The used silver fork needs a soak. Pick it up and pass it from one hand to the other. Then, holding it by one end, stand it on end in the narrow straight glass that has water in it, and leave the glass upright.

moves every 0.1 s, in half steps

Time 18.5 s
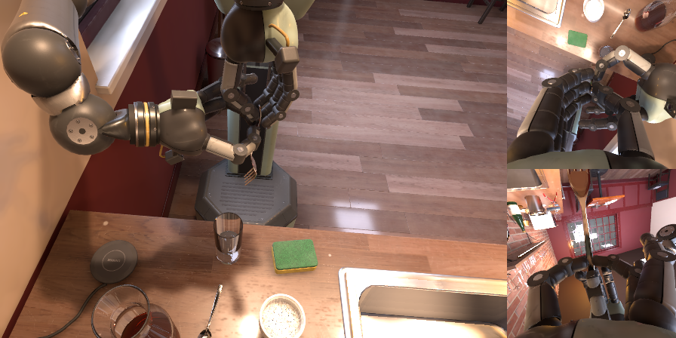C552 R506586340594521527474491596004t500486629i523578645m500508632r477578645e417567397 L505578338507599488403504474000t500507644i523496645m500491647r477496645e548504408

Li500504499m500511496r500504499
Lm500512495
hold
Lm500513495
hold
Li500501500r500501500
L506498504
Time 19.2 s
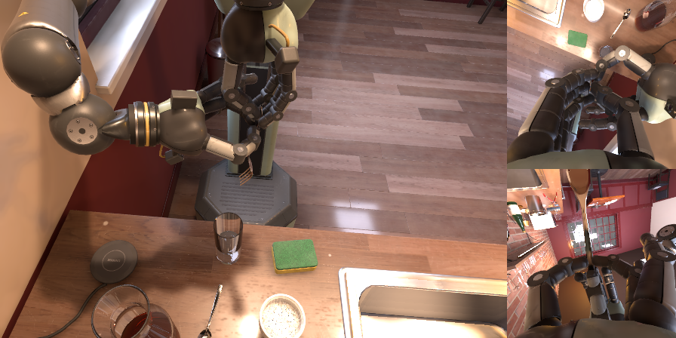C552 R506586340594521527474491596004t500486629i523578645m500508632r477578645e417567397 L505578338507599489403504474000t500506643i523500644m500490647r477500644e548504408

hold
hold
hold
Rt500505497m500491494
Rt500502499m500497498
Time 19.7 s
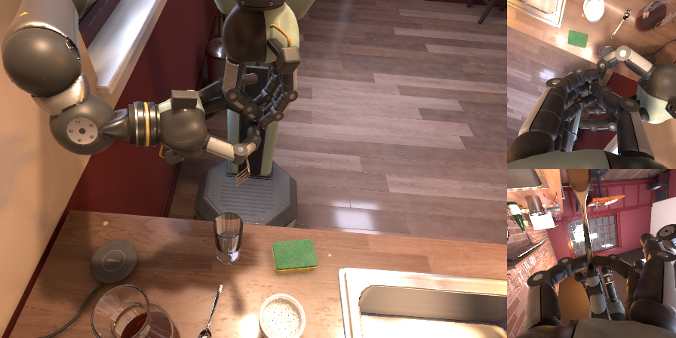C552 R506586340594521527474491596004t500486629i523578645m500508632r477578645e417567397 L506578338507599489403504474000t500506643i523500644m500490647r477500644e549504408

Rt500499500m500501500
hold
Rt500498500
Rm500502500
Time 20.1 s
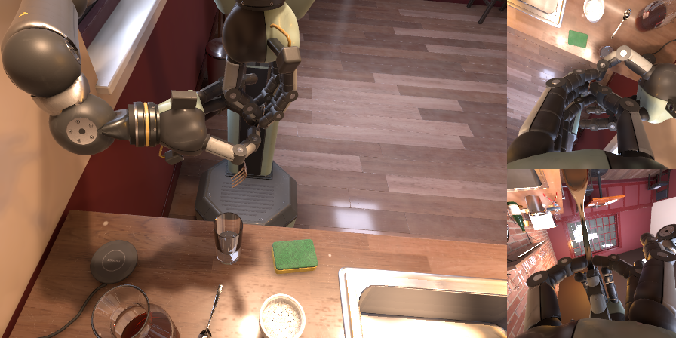C552 R506586340594521527474491596006t500485629i523578645m500509632r477578645e417567397 L506578338507599489403504474000t500506643i523500644m500490647r477500644e549504408

Rt500496500m500504500 Lt500491496m500514494
Rt500494500i500510495m500509499r500510495
Rt500492500i500514492m500510499r500514492
Rt500495500i500516490m500507499r500516490
